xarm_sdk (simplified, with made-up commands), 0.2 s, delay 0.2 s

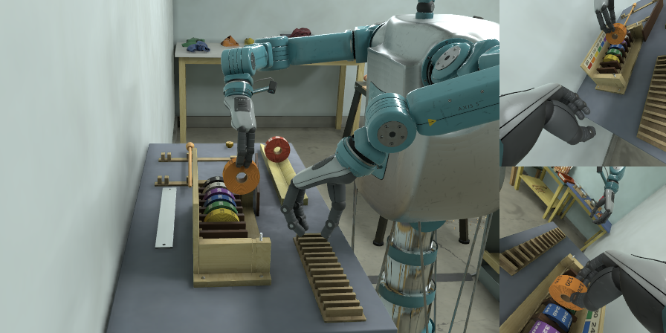R 443 67 200, 6 -1 -100, -3 100 -1, 19, tips 15 28 124, 24 62 126, 6 63 125. L 350 424 204, 0 0 -100, -88 48 0, 24, tips 15 -27 124, 24 -66 125, 6 -67 126. Base. Camera 531 1236 601, -8 -94 -34, -100 8 3
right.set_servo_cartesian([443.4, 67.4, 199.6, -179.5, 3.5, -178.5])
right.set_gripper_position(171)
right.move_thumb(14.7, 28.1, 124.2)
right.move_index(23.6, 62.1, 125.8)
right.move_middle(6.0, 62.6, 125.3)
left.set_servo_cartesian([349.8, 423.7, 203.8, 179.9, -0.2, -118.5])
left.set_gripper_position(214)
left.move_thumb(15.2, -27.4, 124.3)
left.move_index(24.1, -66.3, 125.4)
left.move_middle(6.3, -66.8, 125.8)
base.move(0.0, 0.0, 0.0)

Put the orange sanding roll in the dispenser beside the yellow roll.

right.set_servo_cartesian([481.0, 150.3, 193.0, -179.8, 3.9, -178.6])
right.set_gripper_position(37)
right.move_thumb(16.9, 43.6, 119.5)
right.move_index(22.2, 52.9, 122.9)
right.move_middle(5.7, 55.8, 122.5)
left.set_servo_cartesian([349.8, 423.6, 203.7, 179.9, -0.3, -118.5])
left.set_gripper_position(213)
left.move_thumb(15.3, -27.7, 124.3)
left.move_index(24.1, -66.2, 125.3)
left.move_middle(6.3, -66.6, 125.7)
base.move(-0.1, 0.0, 0.0)
